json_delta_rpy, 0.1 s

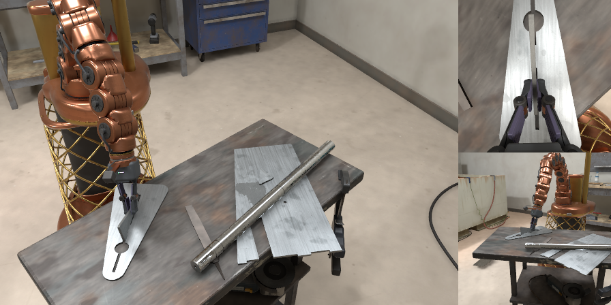R 680 13 826, 39 -7 -92, -45 -88 -12, 6. Camera 1507 -58 1612, -73 32 -60, 40 92 0

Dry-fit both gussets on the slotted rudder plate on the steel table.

{"arm": {"position": {"x": 0.4, "y": -0.6, "z": 0.0}, "grip": 0.00}}
